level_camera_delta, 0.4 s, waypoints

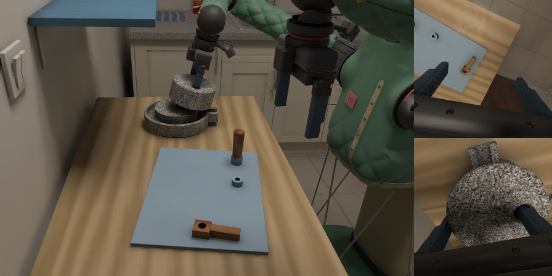R -28 441 1126, -24 97 -1, 10 2 -99, 100. L 158 268 565, 0 100 0, 24 0 -97, 110. Camera 571, 2 49 87, 100 -3 0

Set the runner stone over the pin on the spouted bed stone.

R500492501498500500460 L500500500
